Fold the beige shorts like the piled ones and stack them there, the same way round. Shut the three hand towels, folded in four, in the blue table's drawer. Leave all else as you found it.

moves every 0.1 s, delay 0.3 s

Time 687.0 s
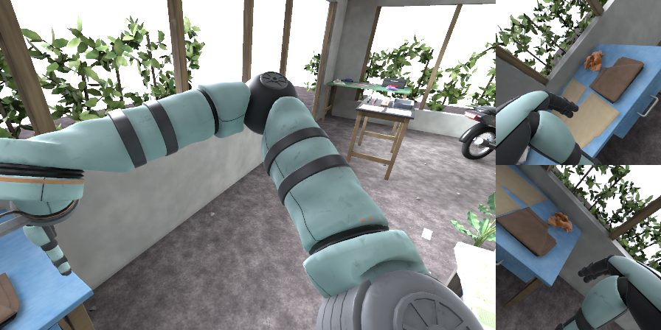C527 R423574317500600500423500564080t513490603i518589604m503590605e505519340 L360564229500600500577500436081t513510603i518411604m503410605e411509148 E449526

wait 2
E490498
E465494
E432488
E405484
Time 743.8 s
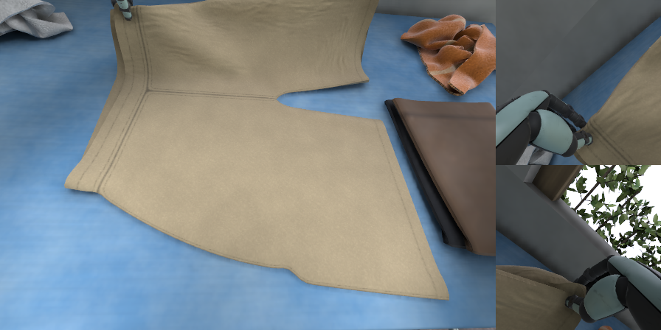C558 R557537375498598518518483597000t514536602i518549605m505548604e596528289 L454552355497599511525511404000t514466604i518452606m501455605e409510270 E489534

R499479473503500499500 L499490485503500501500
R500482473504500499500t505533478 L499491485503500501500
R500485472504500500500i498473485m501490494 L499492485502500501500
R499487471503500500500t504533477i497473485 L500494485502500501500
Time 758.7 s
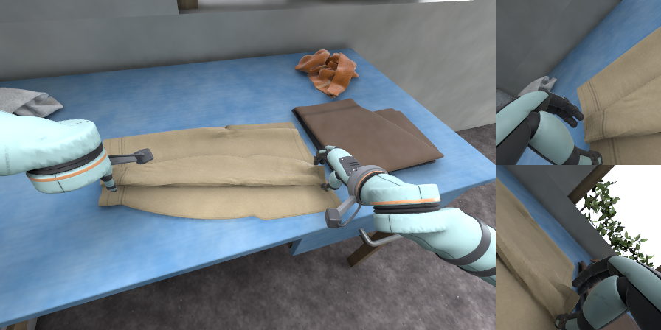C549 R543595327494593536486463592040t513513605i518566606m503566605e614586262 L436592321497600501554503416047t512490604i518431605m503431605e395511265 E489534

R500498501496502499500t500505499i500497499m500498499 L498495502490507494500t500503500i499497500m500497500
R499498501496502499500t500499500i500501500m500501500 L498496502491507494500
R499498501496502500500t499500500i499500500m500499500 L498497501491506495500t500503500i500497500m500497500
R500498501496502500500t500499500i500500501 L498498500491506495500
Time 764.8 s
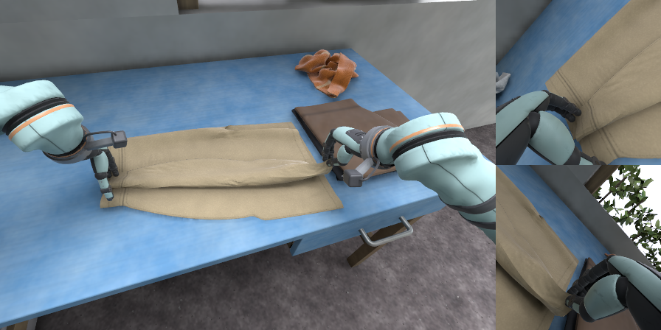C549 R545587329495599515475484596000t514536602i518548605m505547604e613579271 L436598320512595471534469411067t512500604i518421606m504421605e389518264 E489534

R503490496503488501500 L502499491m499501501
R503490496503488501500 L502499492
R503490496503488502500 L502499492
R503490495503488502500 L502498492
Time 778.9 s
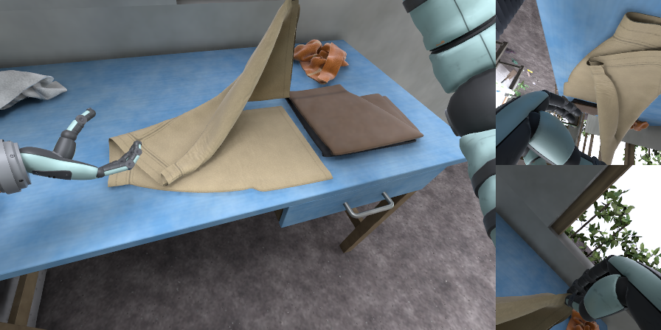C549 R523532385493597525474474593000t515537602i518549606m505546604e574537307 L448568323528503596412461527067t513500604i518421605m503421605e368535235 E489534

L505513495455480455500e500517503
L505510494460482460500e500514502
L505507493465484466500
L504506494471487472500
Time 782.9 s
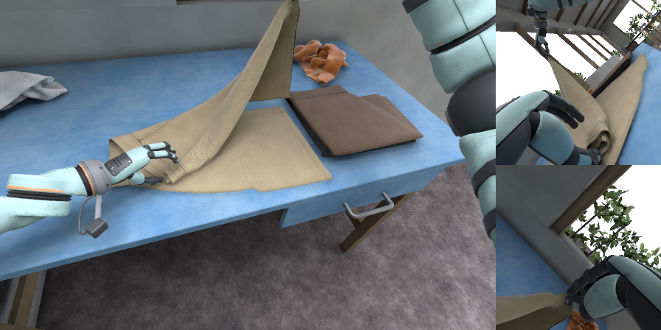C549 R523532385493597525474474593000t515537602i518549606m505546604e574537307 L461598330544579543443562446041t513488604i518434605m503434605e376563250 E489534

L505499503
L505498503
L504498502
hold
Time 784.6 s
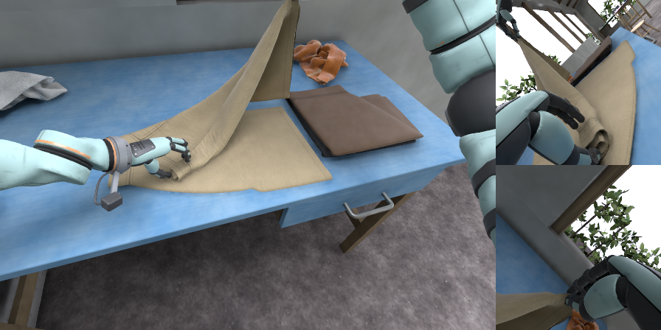C549 R523532385493597525474474593000t515537602i518549606m505546604e574537306 L465600333526594524430535438035t513484604i518437605m503435605e387533266 E489534

L498499496503501497500t500494499i500504500m500503500
L498500496504500496500t501483495i499511497m500507499
L498500496504500495500t499500501i500502501m500503501
L497500496504500495500i500501501m500504501
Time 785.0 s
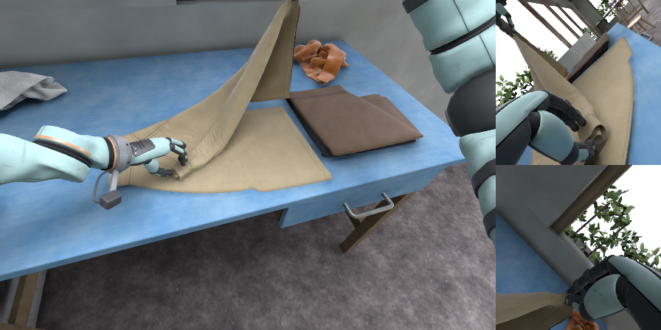C549 R523532385493597525474474593000t515537602i518549606m505546604e574537306 L464600332526594523430535438021t513475603i518444604m503440604e385535265 E489534

L497499496505500495500t500499500i500502500m500502500
L498499497505500495500t503478491i499515494m500509497
L498500497505500495500t505464480i499525488m501513494
L497501496505500495500t505469481i499521489m501512495
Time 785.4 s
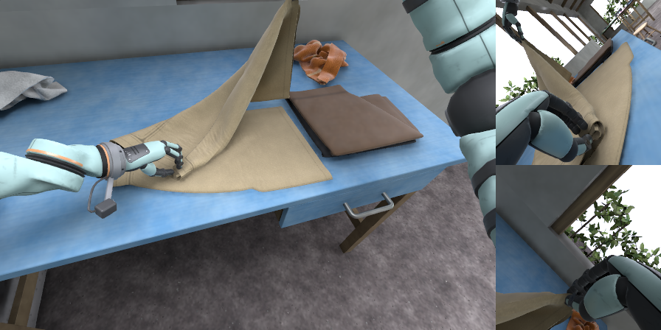C549 R523532385493597525474474593000t515537602i518549606m505546604e574537306 L463600331532590529433543440015t513473604i518447605m503444605e381544260 E489534

L496501495504500496500t499510505i501497503m500499503
Lt500511507i500497503m499498504
Lt500509506i500499502m499499503
Lt500501503i500503501m500503501
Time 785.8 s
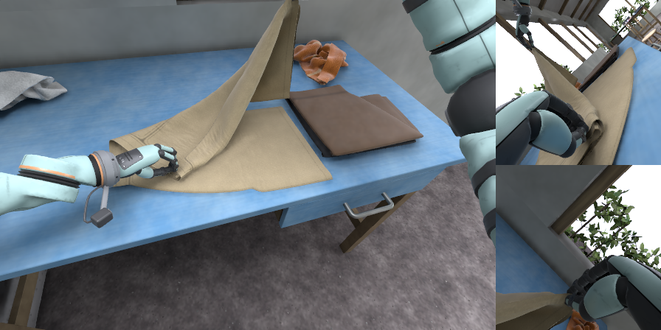C549 R523532385493597525474474593000t515537602i518549606m505546604e574537307 L462601330539586535436552443000t513457598i518455603m504453602e377553255 E489534

Lt500496501i500505500m500505500
Lt500495500i500505500m500505500
Lt500494499i500506499m500505500
Li500506499m500505500
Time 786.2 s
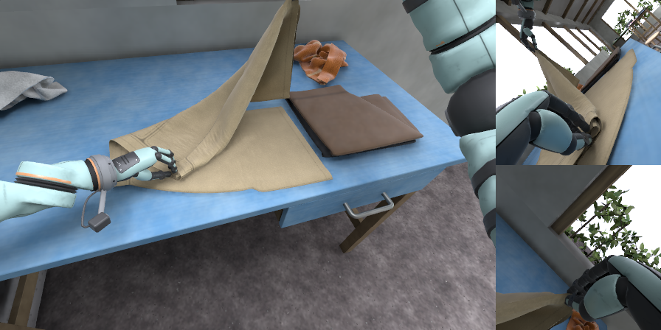C549 R523532385493597525474474593000t515537602i518549606m505546604e574537307 L462601330540585535437553444000t512466605i518453606m504453605e377553255 E489534

Li500506498m500506500
Lt503478492i498513495m500506497
L500497499t506463480i496522488m501511492
L500494499t508455469i495528482m502514489
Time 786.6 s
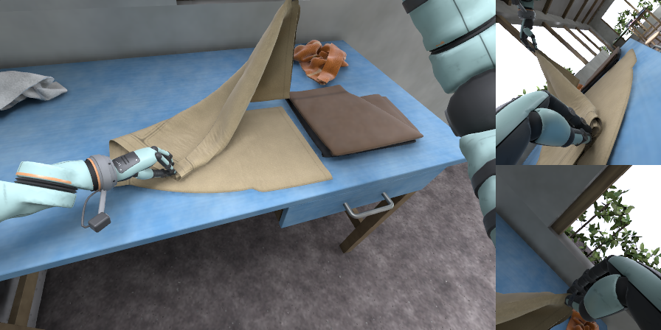C549 R523532385493597525474474593000t515537602i518549606m505546604e574537307 L462601330540585535437553444000t512464605i519457606m503458606e377553255 E489534

L500491498t509459471i495528482
L500490498
L500489498t508465473m502513492
L499489499t508465474
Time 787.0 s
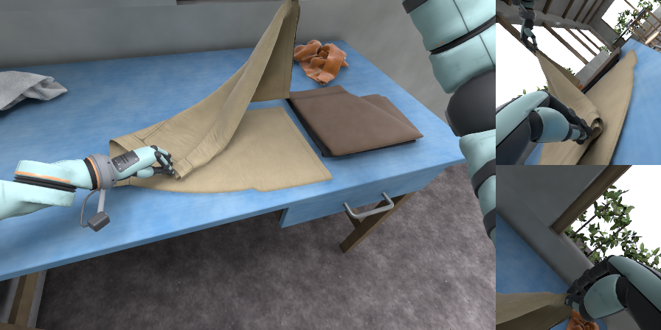C549 R523532385493597525474474593000t515537602i518549606m505546604e574537306 L461599330539585535436553444000t512456603i518460605m503460605e377552255 E489534

L499492499t501509502i499498501m500497501
L500494499
Lt502514505i500497501
Lt502503502i500505497m499495503
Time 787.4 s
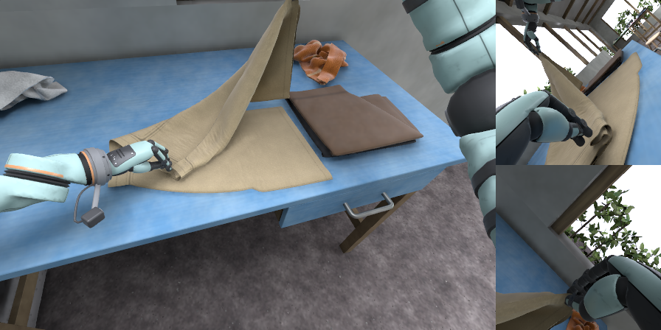C549 R523532385493597525474474593000t515537602i518549606m505546604e574537307 L461595330539585535437553444000t511449600i518462604m504466601e377548255 E489534

L501498498i500505496m499494503
Lt501503502i500503497
Lt500507503i500499499m499493503
Lt499512504i501496501m499492503
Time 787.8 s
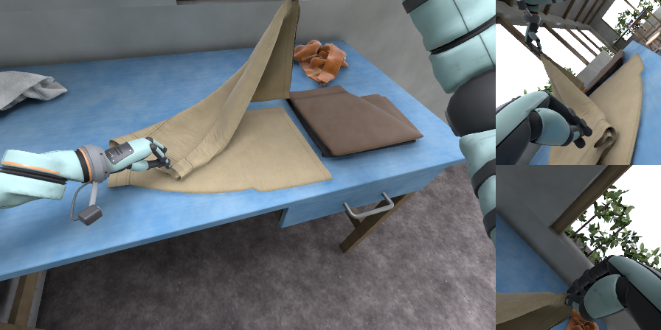C549 R523532385493597525474474593000t515537602i518549606m505546604e574537307 L461595330540585535437553444000t511452601i518461604m504466601e377548255 E489534

hold
Lt499511504i501498501
Lm499494504
Lt498511504i501499501
hold
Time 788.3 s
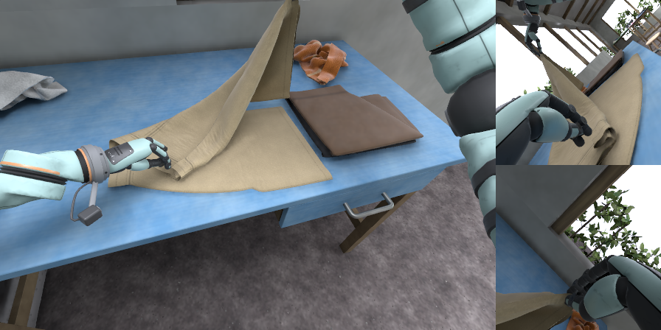C549 R523532385493597525474474593000t515537602i518549606m505546604e574537307 L461595330540585535437553444000t512452602i520460603m504464601e377548255 E489534

Li501498501
Lt497511503i501498501
Li502498501
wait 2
Lt496507502i501500500m499495502
Lt496507502
hold
Lm499495503
L501498499500498500500
L501497499499496501500t496511503i500497501m499492503
L502496497497493502500t496515504i500493501m499490503
L503493497496489503500t496520504i500489501m499486503
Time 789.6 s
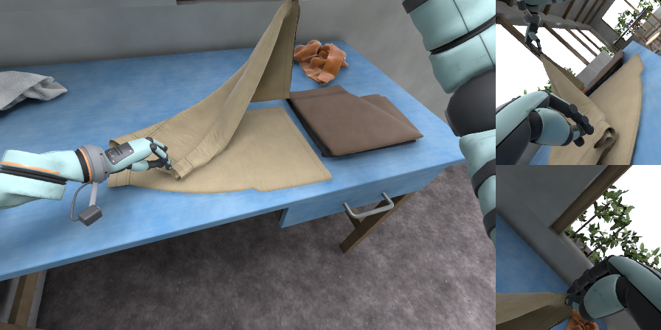C549 R523532385493597525474474593000t515537602i518549606m505546604e574537307 L461594330539585536437553443000t512453601i522460603m503463601e376548255 E489534

L503493497495486503500t496516504i501493501m499489504
L503493497495485503500t496520503i501489501m499486503
L503493498495486503500t499508501i500497501m500495502
L503494498495486503500t501509500i499493501m501492501
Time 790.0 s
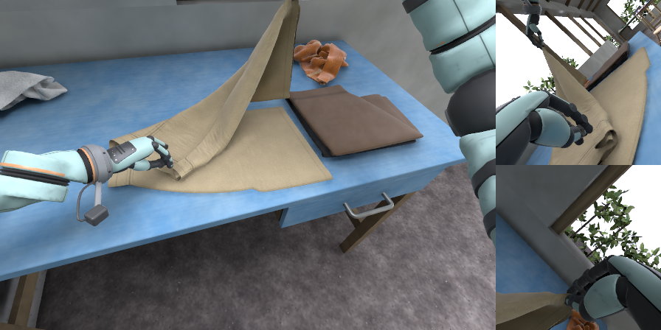C549 R523532385493597525474474593000t515537602i518549606m505546604e574537307 L462593329532588536443548433000t512460603i521454604m503457602e377552255 E489534

L503495498496486503500t501503499i498498500m501498500
L503495499496486503500t502507500i499493500m501493500
L503496499495486504500t501502500i499498500m500498500e513496517
L503497499495485504500t501507500i499493500m500493500
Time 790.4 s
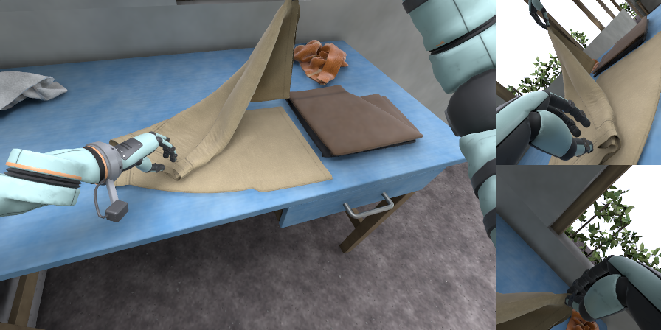C549 R523532385493597525474474593000t515537602i518549606m505546604e574537307 L462591329520592534458540418016t510475605i522447605m503446605e379553258 E489534

L503497500495485502500t501504500i498497500m500497500
L503498500494486501500t501506500i498494500m500495500
L503499501494486500500t501503500i499498500m500498500
L503500502495486500500t501504500i499496500m500496500
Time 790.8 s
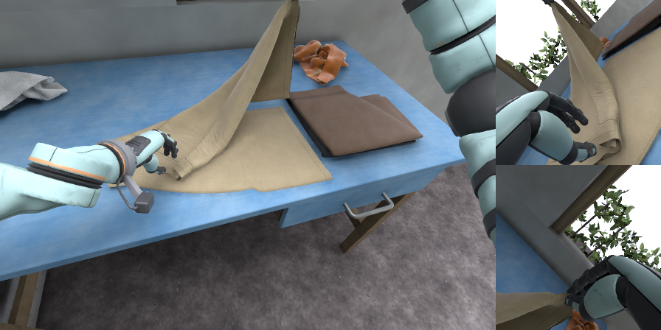C549 R523532385493597525474474593000t515537602i518549606m505546604e574537307 L463590329509595531476532408026t511480605i520441605m503441605e385552265 E489534

L503500502495486499500t501503500i499497500
L503500502494486499500t501504500i499496500m500497500
L503500503494486500500t500504500i500497500m500497500
L503500503495486500500t500503500i500497500m500497500
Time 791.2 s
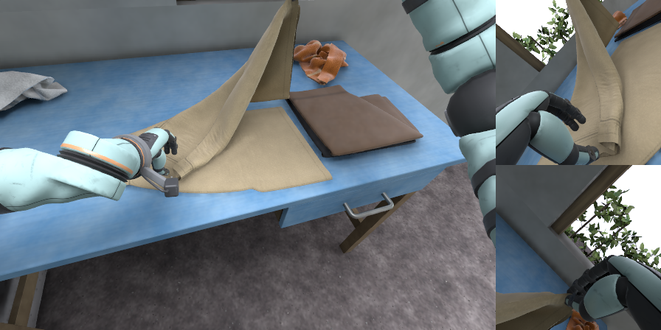C549 R523532385493597525474474593000t515537602i518549606m505546604e574537307 L464591329503597523497523403035t512484605i518437605m503437605e392552271 E489534

L503500502495485499500t500503500i500497500m500496500
L503501502495485499500
L503502502494486499500t500503500i500497500m500497500
L502502502494486499500
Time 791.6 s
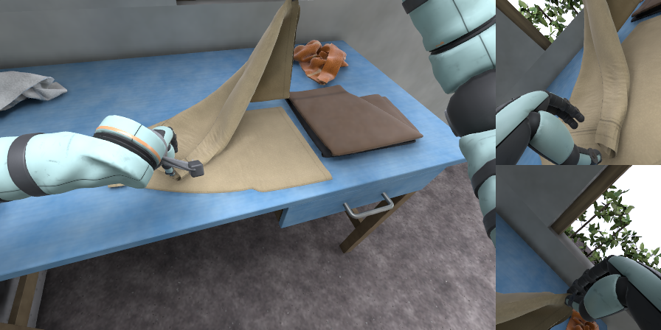C549 R523532385493597525474474593000t515537602i518549606m505546604e574537306 L465592331500599515518515403042t512488605i518433605m503433605e399550277 E489534

L502502502495486499500t500504500i500497500m500497500
L502502501495486499500
L501502500495489500500i500498500
L501503500497494500500
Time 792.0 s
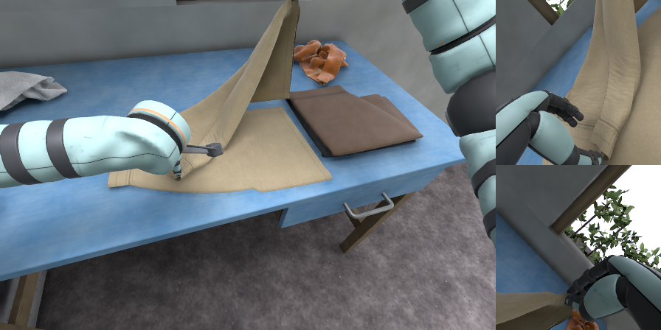C549 R523532385493597525474474593000t515537602i518549606m505546604e574537306 L466593332500600507537507407047t512490605i518431605m503430605e405549280 E489534

L501505499499497500500
L500507499
L500508499
L500509499
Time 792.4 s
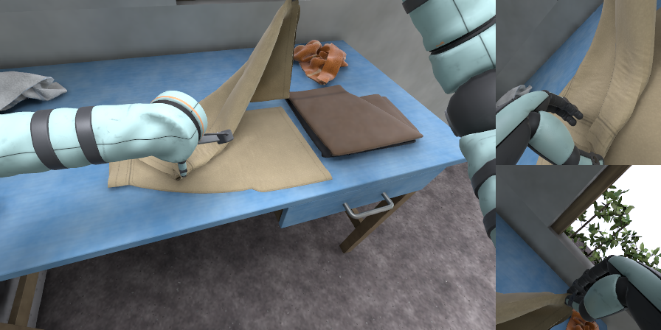C549 R523532385493597525474474593000t515537602i518549606m505546604e574537306 L467595332500600500552500414052t512493605i518428605m503428605e410547283 E489534

L500508499
L500505499
L500503498
hold
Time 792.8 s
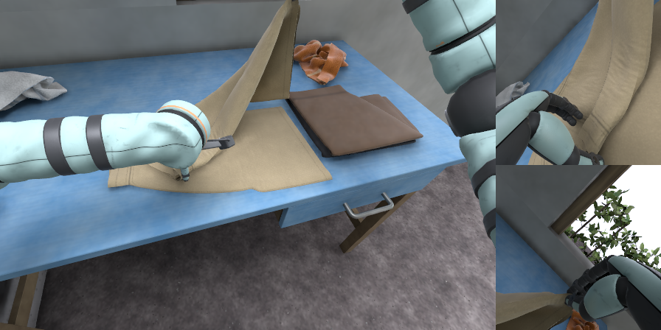C549 R523532385493597525474474593000t515537602i518549606m505546604e574537306 L467600333500600500553500415053t512493605i518428605m503428605e411550283 E489534

hold
hold
hold
hold
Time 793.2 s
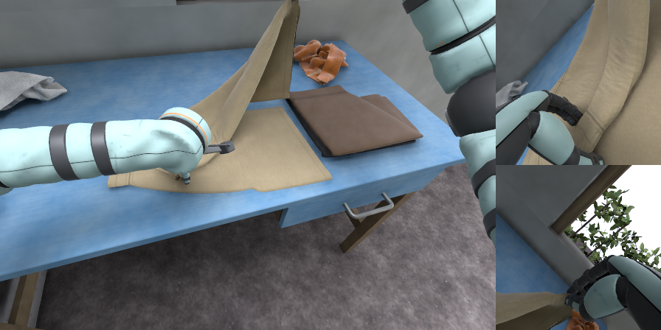C549 R523532385493597525474474593000t515537602i518549606m505546604e574537306 L467601333500600500553500415053t512493605i518428605m503428605e411551283 E489534

hold
L499498499
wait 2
Lt500498500i500502500m500502500
Lt501496500i500503500m500501500
Lt501483498i500511499m500506499
Lt500498500i500502500m500501500
Lt501486498i500510499m500507500
Lt500505501i500498501m500501501
Lt500501500i500501500
Lt500499500i500501500m500501500
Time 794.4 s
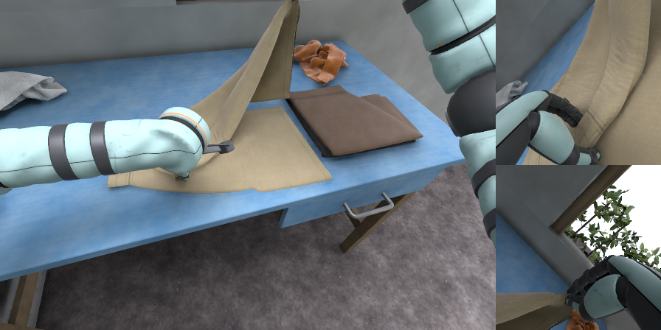C549 R523532385493597525474474593000t515537602i518549606m505546604e574537306 L467601333500600500553500415039t513485604i518434605m503431604e410551283 E489534

Lt500487497i500509498m500504499
Lt502474492i499517496m500509498
Lt504464485i499524493m500513497
Lt504469484i499522492m501513496
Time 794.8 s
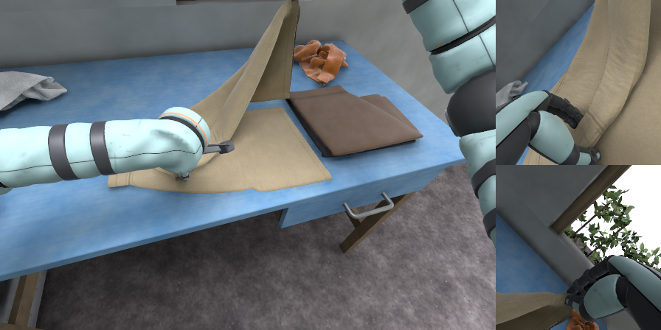C549 R523532385493597525474474593000t515537602i518549606m505546604e574537306 L467601333500600500553500415036t513484604i518437605m503434605e410551283 E489534

Lt503480490i500516494m501510497
Lt502484493i500515495m500506499
hold
Lt502485493i499514495
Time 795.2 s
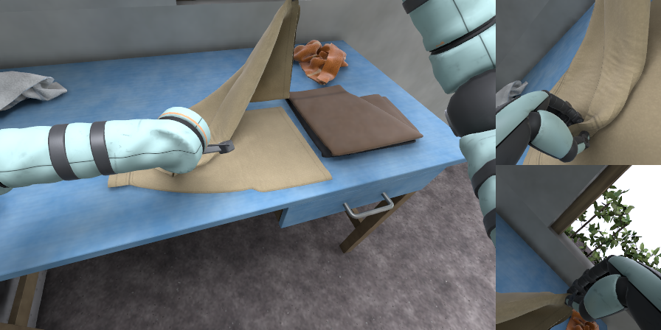C549 R523532385493597525474474593000t515537602i518549606m505546604e574537306 L467601333500600500553500415004t513464599i517448603m504446602e410551283 E489534

Lt502483493i499516495m500506499
Lt502483492i499516494
Lt502480490i499518493m500507498
Lt504471482i499525488m500511496
Lt504470481i499526487m501511495
Lm501511495
Lt505469480i499527486m501512495
hold
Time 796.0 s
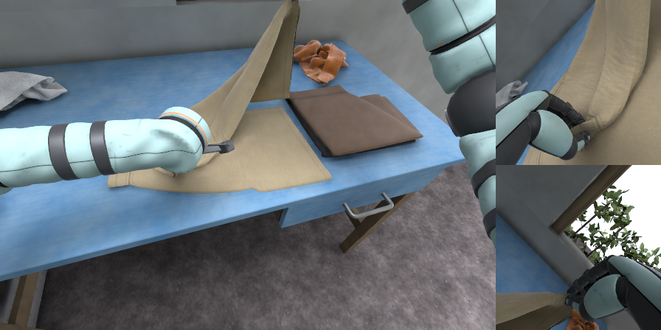C549 R523532385493597525474474593000t515537602i518549606m505546604e574537306 L467601333500600500553500415002t514464601i517449605m504449604e410551283 E489534

hold
Lt504468479i498528485m500513494
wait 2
L500497498
L499494498i498529485
L499492498
L499490498
L499488498t504467478i498529484m500513494
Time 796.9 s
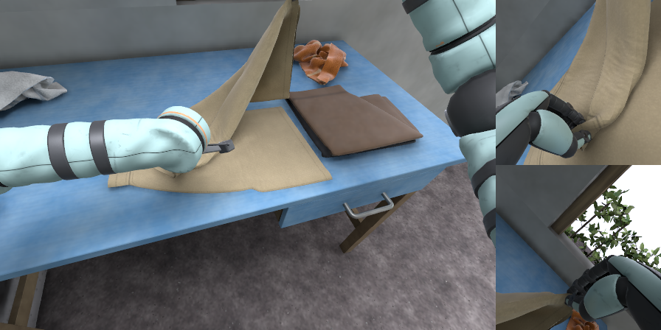C549 R523532385493597525474474593000t515537602i518549606m505546604e574537306 L467600332500600500553500415002t514464602i518449605m504449604e410550283 E489534

L498488499
L499491499
L499494498
hold
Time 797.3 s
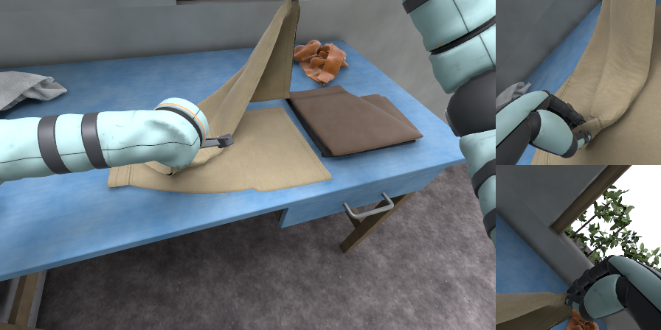C549 R523532385493597525474474593000t515537602i518549606m505546604e574537306 L466596332500600500553500415002t514464602i518450606m502450605e410547283 E489534

L500497499
hold
hold
L495493499501502500500
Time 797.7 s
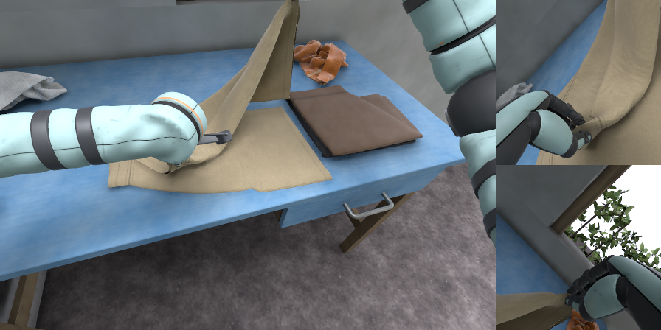C549 R523532385493597525474474593000t515537602i518549606m505546604e574537306 L466595332500600500553500415002t514464602i518450606m502450605e410546283 E489534

R500499498 L490487500502504501500
R500500499 L484482502502505501500
R500501499 L480478503503506501500
R499502499 L477478505503507501500
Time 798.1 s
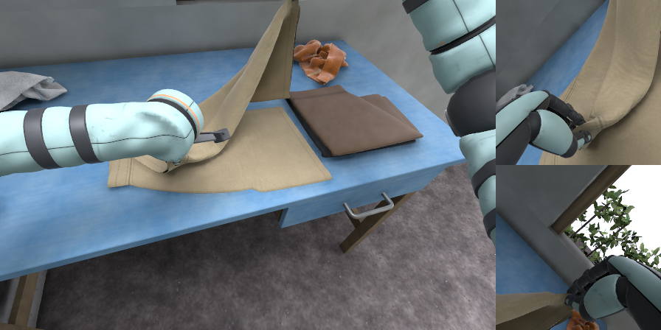C549 R523532385493597525474474593000t515537602i518549606m505546604e574537306 L464593333499600501550502413002t514464602i518450606m502450605e407545282 E489534

R499502500 L477480506503508502500
R500502500 L478482507503507502500
R500502500 L478484509503506502500
R500501501 L479486511503505501500
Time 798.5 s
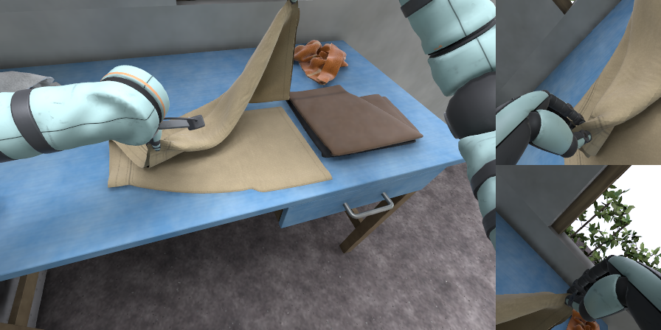C549 R523534386493597525474474593000t515537602i518549606m505546604e574538307 L455584336498600506540506409001t515464602i518449606m502450605e398543277 E489534

R499502501 L478488512504503501500t504466478
R499502501 L477488513504502501500
R499502501 L478489514504503501500i498530483
R499501502 L478490516504503502500t504466477i498531483m502513493
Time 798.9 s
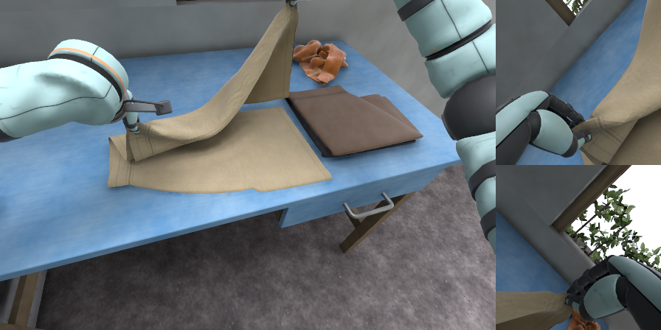C549 R523535387493597525474474593000t515537602i518549606m505546604e574538307 L446579340496599510534510406001t515464602i518449606m502451605e393543273 E489534

R499501502 L478491518504502502500
R499502502 L478493520504502501500
R500502502 L479494520503502501500
R500501502 L484495516503502501500
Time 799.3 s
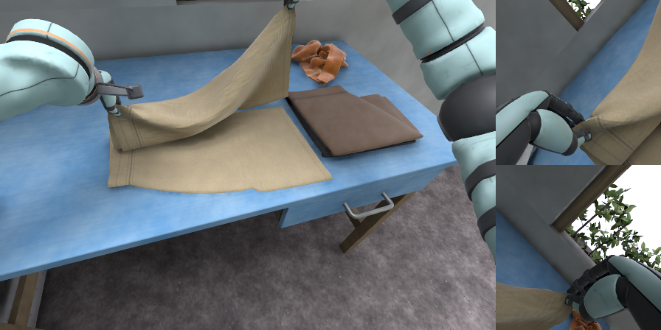C549 R523537388493597525474474593000t515537602i518549606m505546604e573539307 L435574349495599516529517406001t515463603i518448606m501451604e389544269 E489534

L489497510
R500498499 L495498504
hold
L500498499501500500500
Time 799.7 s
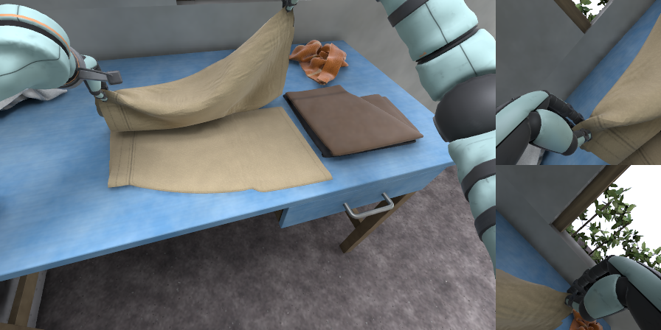C550 R523538389493597525474474593000t515537602i518549606m505546604e572539307 L428573357494598519527520406001t516463602i518448606m501451604e389545269 E489534

hold
R500499498
hold
L501498498
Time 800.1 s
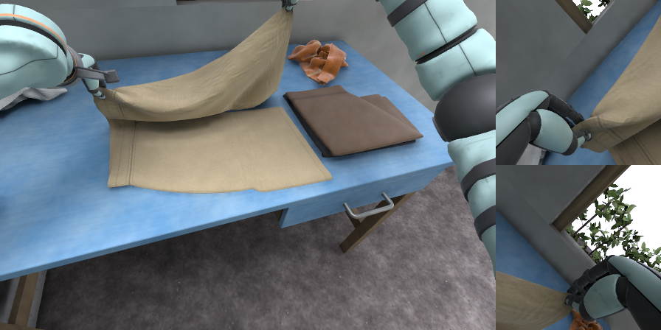C549 R522538390493597525474474593000t515537602i518549606m505546604e572539307 L427573358494598520527521406001t516463602i518448606m501451604e388545269 E489534

hold
R501498498
hold
hold
